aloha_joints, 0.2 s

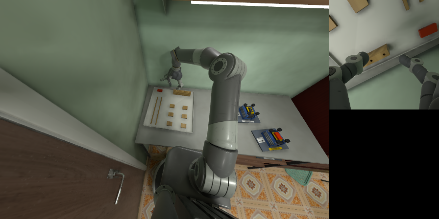R joints -1 55 37 73 -54 74 -42, 685 255 139, 0 1 -100, 46 89 1, 58, tips 0 -42 176, 30 123 158, 0 40 178, -30 125 156. Torso joints 830. Base. Camera 8 173 834, 52 13 -85, 24 -97 0
[-0.012, 0.956, 0.651, 1.267, -0.941, 1.296, -0.739, 0.38, 0.000, -0.042, 0.176, 0.030, 0.123, 0.158, 0.000, 0.040, 0.178, -0.030, 0.125, 0.156, 0.830, 0.000, 0.000, 0.000]

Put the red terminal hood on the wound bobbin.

[-0.139, 1.063, 0.653, 1.050, -0.992, 1.404, -1.008, 0.38, 0.000, -0.042, 0.176, 0.030, 0.126, 0.155, 0.000, 0.040, 0.178, -0.030, 0.125, 0.156, 0.830, 0.000, 0.000, 0.000]
